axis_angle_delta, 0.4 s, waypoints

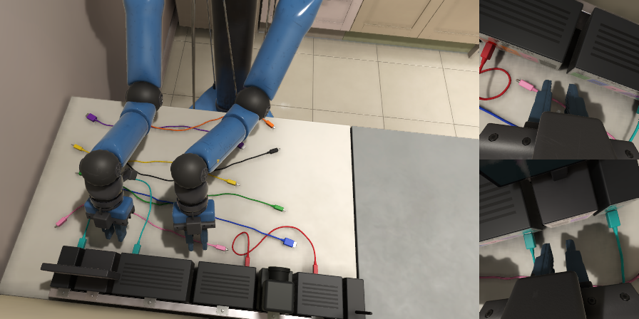R 724 -199 69, 43 -3 -90, -8 -100 0, 21. L 724 7 67, 53 10 -84, 19 -98 0, 23. Base. Camera 849 99 888, -41 -1 -91, -11 99 3

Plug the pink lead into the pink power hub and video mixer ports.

right position: -1.6 -8.5 -0.2; rotation: 0.01 0.03 -1.00 13.5
left position: -0.5 2.2 -0.1; rotation: -0.05 0.11 0.99 27.9
base: 0.0 0.0 0.0
